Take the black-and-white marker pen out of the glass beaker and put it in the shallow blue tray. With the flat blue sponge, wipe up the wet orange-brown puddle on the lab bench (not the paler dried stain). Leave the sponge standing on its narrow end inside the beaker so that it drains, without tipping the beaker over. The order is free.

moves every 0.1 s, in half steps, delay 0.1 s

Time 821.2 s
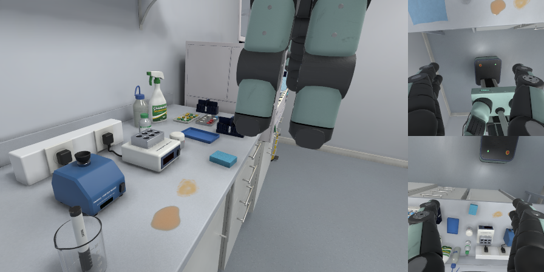C522 R562508407500600500460500409152t500408677i515590678m485590678e648452387 L518509300500600500540500592152t500592677i515409678m485409678e582450239

hold
R496502498498502501500t500504500i500497500m500497500
R491504493497504499500t500507500i500493500m500493500
R480510486492510498500t500509500i500490500m500490500
R468516477489516497500t500510500i500490500m500490500
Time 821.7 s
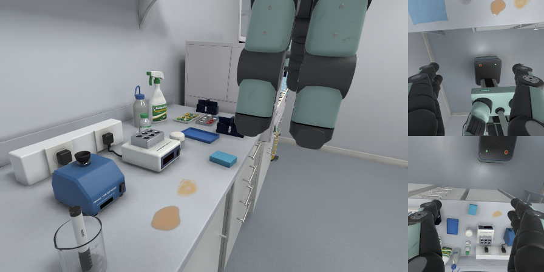C522 R561509406500600498457499410148t500414677i515584679m485584679e647452387 L518509300500600500540500592152t500592677i515409678m485409678e582450239

R455524469485522498500t500509500i500490500m500490500
R446528460480526498500t500507499i500490499m500490499
R439532457477530497500t500506499i500490499m500490499
R437534454475532497500t500506500i500490500m500490500
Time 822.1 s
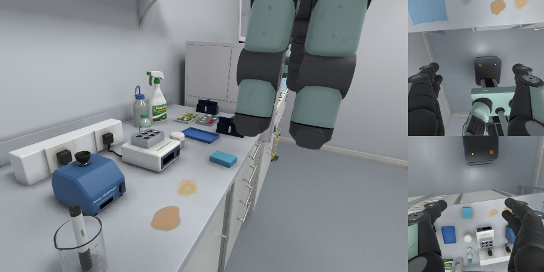C522 R551514398501599486442489419123t500425677i515570678m485570678e637456389 L518509300500600500540500592152t500592677i515409678m485409678e582450239

R437536454475532497500t500507500i500490500m500490500
R437534454476530498500t500508500i500489500m500489500
R435534455476532498500t500508500i500489500m500489500
R437534454476532498500t500509500i500489500m500489500
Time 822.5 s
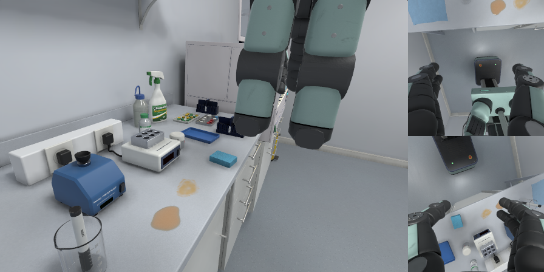C522 R537522388499595468425478438101t500434677i515558678m485558678e625462391 L518509300500600500540500592152t500592677i515409678m485409678e582450239

R438534456476532498500t500509500i500489500m500489500
R438534456476532498500t500509500i500488500m500488500
R437534454476532498500t500509500i500488500m500488500
R437534454476532498500t500508500i500489500m500489500
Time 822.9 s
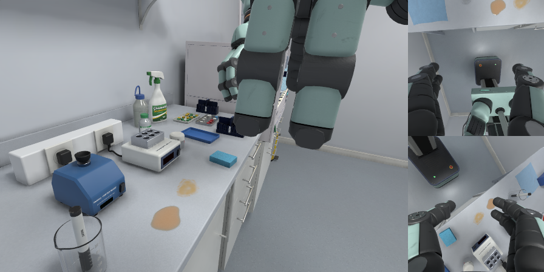C522 R523529378492588453412472462076t500445677i515544678m485544678e617469392 L518509300500600500540500592152t500592677i515409678m485409678e582450239

R437534454476534498500t500509500i500495500m500495500
R437536454476534498500t500510500i500496500m500496500
R437536454476532498500t500511500
R438534456476532498500t500502500i500497500m500497500
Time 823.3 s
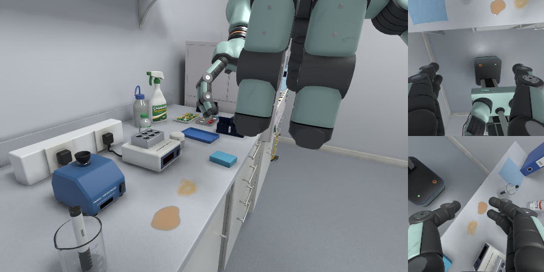C522 R509536367482579441405470489057t500457677i515536678m485536678e610474393 L518509300500600500540500592152t500592677i515409678m485409678e582450239

R438534456476534498500t500510498i500490498m500490498
R439534453476534498500t500503500i500499500m500499500
R439534453477534500500t500504500i500499500m500499500
R439536453476534498500t500500501i500504501m500504501
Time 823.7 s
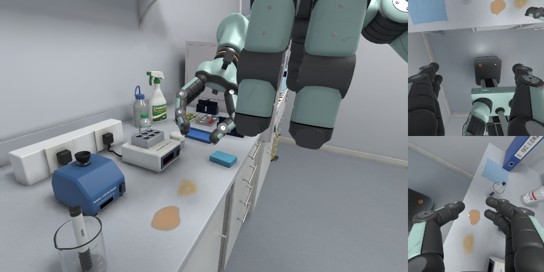C522 R495544357469569434405473517045t500464676i515531677m485531677e604480393 L518509300500600500540500592152t500592677i515409678m485409678e582450239

R439536453476534498500
R439536453476534498500
R439534453477534497500
R439534453477532497500i500501500m500501500
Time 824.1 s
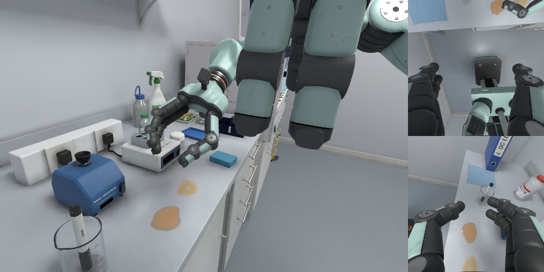C522 R482551346455558432412481543047t500464677i515534678m485534678e599485393 L518509300500600500540500592152t500592677i515409678m485409678e582450239

R438534451477532500500
R441536452477534500500
R447532455480530498500
R454526462483526499500
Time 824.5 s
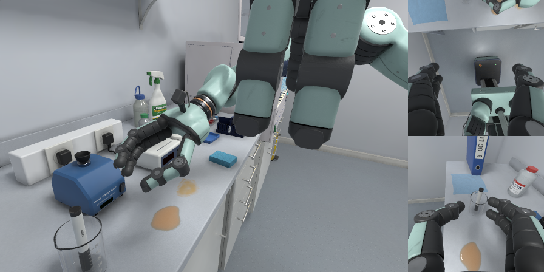C522 R468559336441547435424493564048t500464677i515534678m485534678e593492391 L518509300500600500540500592152t500592677i515409678m485409678e582450239

R465518472486520499500
R476512484491514501500
R488506491496508500500
R495502496
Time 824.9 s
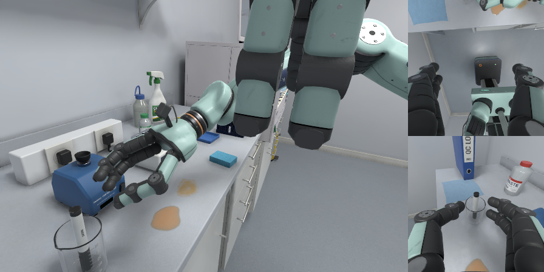C522 R461562330433543439432500574048t500464677i515534678m485534678e588498390 L518509300500600500540500592152t500592677i515409678m485409678e582450239

hold
hold
R499500498t500501500
R492504491t500504500i500496500m500496500
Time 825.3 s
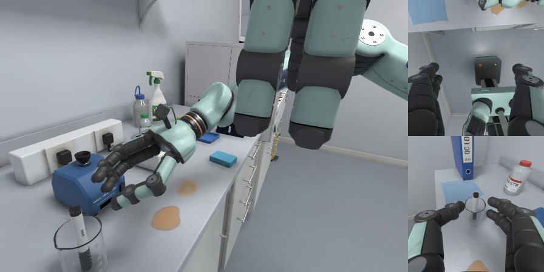C522 R461562330433542439433500574048t500464677i515534678m485534678e588499389 L518509300500600500540500592152t500592677i515409678m485409678e582450239

R482512483t500505500i500495500m500495500
R473518474t500505500i500495500m500495500
R467522468t500505500i500495500m500495500
R468520470t500502500i500498500m500498500
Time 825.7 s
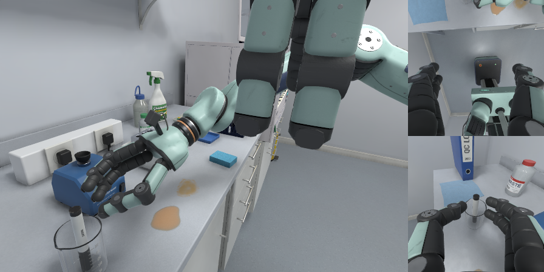C522 R457565326433542439433500574037t500470677i515530678m485529678e585502386 L518509300500600500540500592152t500592677i515409678m485409678e582450239

R473516474t500505499i500496499m500496499
R480512482t500503500i500497500m500497500
R487508487t500505500i500495500m500495500
Rt500504500
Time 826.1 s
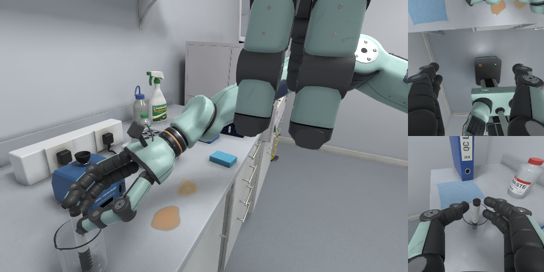C522 R451568321433542439433500574029t500474676i515525678m485525678e580507379 L518509300500600500540500592152t500592677i515409678m485409678e582450239

R499500498t500505500i500495500m500495500
Rt500505500i500495500m500495500
Rt500504500i500495500m500495500
Rt500504500i500495500m500495500
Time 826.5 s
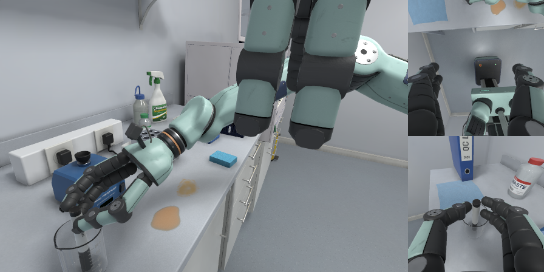C522 R451569320433542439433500574017t500480676i515520678m485520678e579508379 L518509300500600500540500592152t500592677i515409678m485409678e582450239

R500500500t500504500i500495500m500495500
Rt500499500i500499500m500499500
Rt500503499i500498499m500498499
R500498500t500507497i500495498m500496498
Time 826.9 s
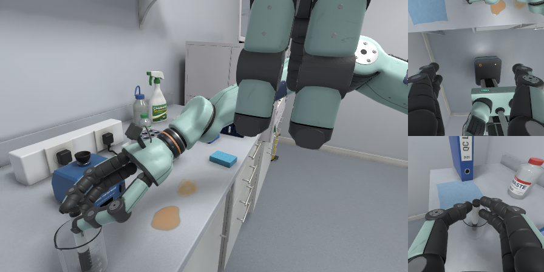C522 R451569320433542439433500574014t500481677i515517678m485517678e579508379 L518509300500600500540500592152t500592677i515409678m485409678e582450239

R500484500t500511495i500494497m500494497
R500464500500496500500t500510496
R498432501500492500500i500493498m500493498
R499408503500488500500
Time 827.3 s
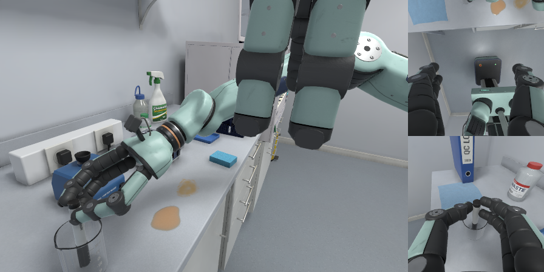C522 R451564320434542438432500573011t500483676i515517677m485517677e580506378 L518509300500600500540500592152t500592677i515409678m485409678e582450239

R502400508503486501500
R510412517505484501500
R525442538513482502500
R542476561520478502500
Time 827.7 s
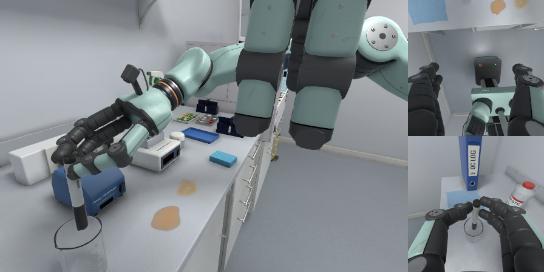C522 R452544323441544433424497565011t500483676i515517678m485516678e581499373 L518509299500600500540500592152t500592677i515409678m485409678e582450239

R554498577525476503500
R560514585528476504500
R562518587529474506500
R562518587531474505500
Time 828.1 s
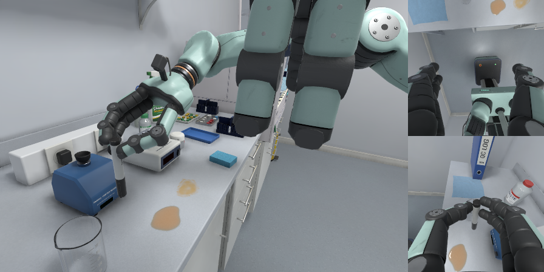C522 R464544340450555433415484550011t500483676i515517678m485516678e586494380 L518509300500600500540500592152t500592677i515409678m485409678e582450239

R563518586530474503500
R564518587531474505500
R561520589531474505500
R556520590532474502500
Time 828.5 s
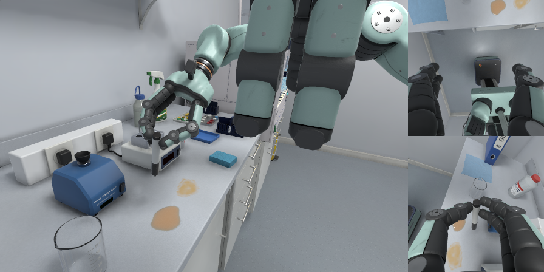C522 R478548358460568439409471529011t500483676i515517678m485516678e592490387 L518509300500600500540500592152t500592677i515409678m485409678e582450239

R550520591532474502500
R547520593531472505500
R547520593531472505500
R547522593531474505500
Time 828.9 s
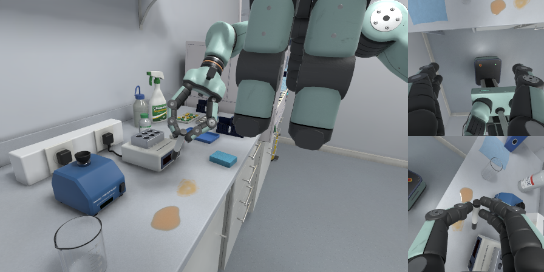C522 R489553378468579448407464504011t500483676i515517678m485516678e596488392 L518509300500600500540500592152t500592677i515409678m485409678e582450239

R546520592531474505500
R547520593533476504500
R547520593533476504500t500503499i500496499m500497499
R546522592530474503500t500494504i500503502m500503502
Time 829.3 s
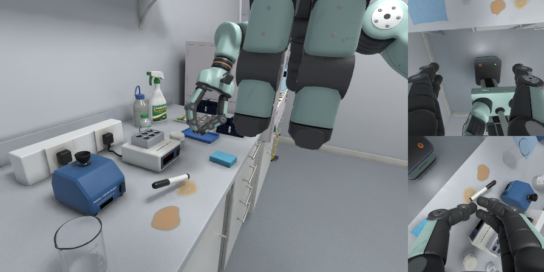C522 R499557399473589462410463478000t500491673i515510676m485510676e601486396 L518509300500600500540500592152t500592677i515409678m485409678e582450239

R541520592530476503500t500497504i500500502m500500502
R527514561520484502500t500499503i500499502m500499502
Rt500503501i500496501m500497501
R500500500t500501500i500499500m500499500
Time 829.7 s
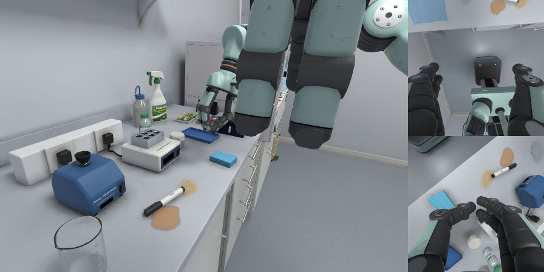C522 R506561415475593474415466459000t500489677i515510678m485510678e605485400 L518509300500600500540500592152t500592677i515409678m485409678e582450239

R500500500500500500500t500504499i500497499m500497499
Rt500498501i500503501m500503501
Rt500479507i500525507m500524507
Rt500447508i500548507m500555507
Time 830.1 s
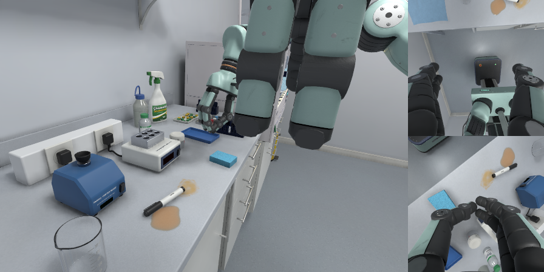C522 R506561415475593474415466459000t500489677i515510679m485511679e605485400 L518509300500600500540500592152t500592677i515409678m485409678e582450239

Rt500436503i500570499m500565501
Rt500446495i500554495m500554494
Rt500467492i500532493m500533492
Rt500483494i500515495
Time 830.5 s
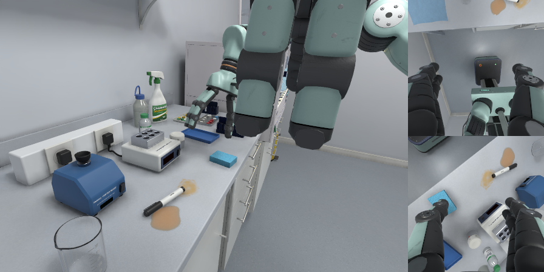C522 R506561415475593474415466459137t500420682i515580682m485580682e605485400 L518509300500600500540500592152t500592677i515409678m485409678e582450239

Rt500491496
Rt500497498i500503499m500502499
R499500498500498500500t500502499i500497499m500497499
R499500494501494502500t500507500i500493500m500493500
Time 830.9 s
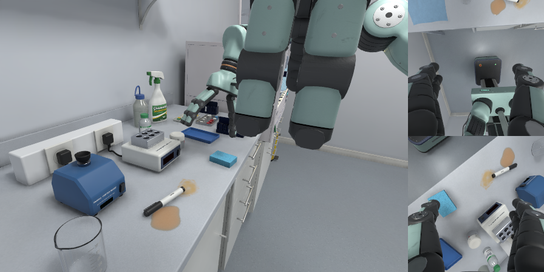C522 R506561415475593474415466459152t500409677i515589678m485590678e605485400 L518509300500600500540500592152t500592677i515409678m485409678e582450239

R497502490503490501500t500509500i500490500m500491500
R494504487505484501500t500510500i500490500m500490500
R493508481505476501500t500509500i500490500m500490500
R492510475507468503500t500507500i500490500m500490500
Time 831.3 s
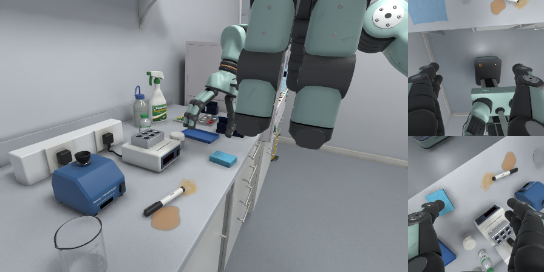C522 R505561413477594474420467450133t500421677i515576678m485577678e604485399 L518509300500600500540500592152t500592677i515409678m485409678e582450239

R491510473509464504500t500506500i500490500m500490500
R490508471509464504500t500506500i500489500m500489500
R490508471509464504500t500507500i500489500m500489500
R488510472509464504500t500508500i500489500m500489500
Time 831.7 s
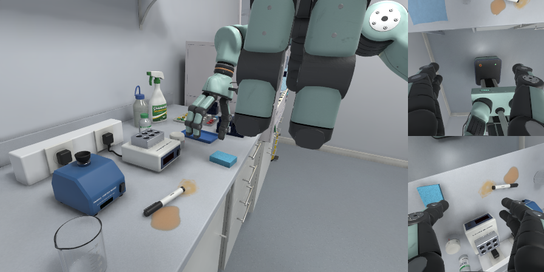C522 R504563407481595474434468432115t500428677i515565678m485566678e601487397 L518509300500600500540500592152t500592677i515409678m485409678e582450239

R490510471509464504500t500508500i500489500m500489500
R490510471509464504500t500508500i500489500m500489500
R490510471509462504500t500508499i500489495m500489496
R489510469509462504500t500509500i500489490m500488492
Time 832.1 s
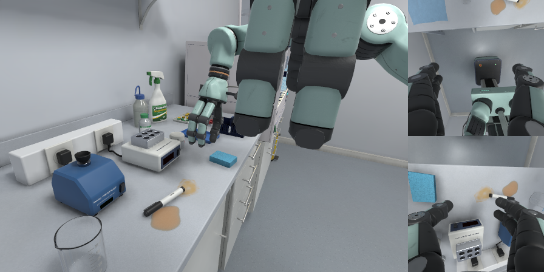C522 R501566401486596476460473413089t500439677i515550678m485551678e597490395 L518509300500600500540500592152t500592677i515409678m485409678e582450239

R490510471509464504500t500509500i500489486m500489487
R490510471508464502500t500509499i500490487m500490486
R490510471508464502500t500510494i500490492m500491490
R488512472509464504500t500511489i500490496m500491495
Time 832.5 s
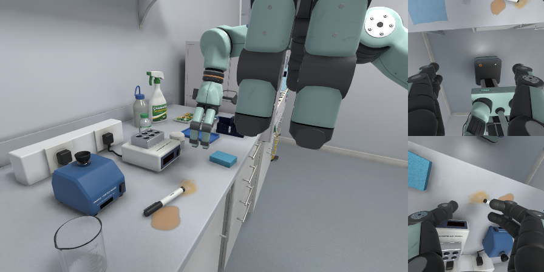C522 R499568394490597479486478403061t500450676i515534662m485535663e593492391 L518509300500600500540500592152t500592677i515409678m485409678e582450239

R487514475509466504500t500511486i500496499m500496499
R486514476509468504500t500510488i500497500m500496500
R484516477508468502500t500509493i500498500m500496500
R483518480507470503500t500507497
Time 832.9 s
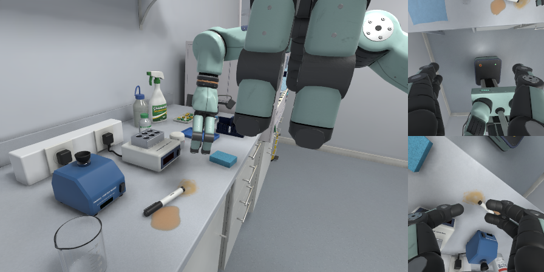C522 R496571389492598484512485402040t500465660i515528660m485528660e590494387 L518509300500600500540500592152t500592677i515409678m485409678e582450239

R481518481507470503500t500506499
R481518481508470505500t500495502i500498499
R481518481509470504500t500502500i500499500
R482518483508470502500
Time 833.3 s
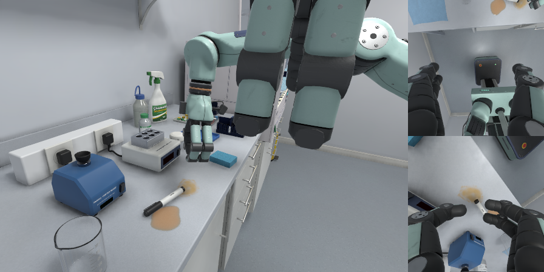C522 R492575385493599487534490407035t500468660i515526660m485526660e585498383 L518509300500600500540500592152t500592677i515409678m485409678e582450239

R481518481507470503500
R481520481507472503500
R483518480508472505500
R483520480509470504500
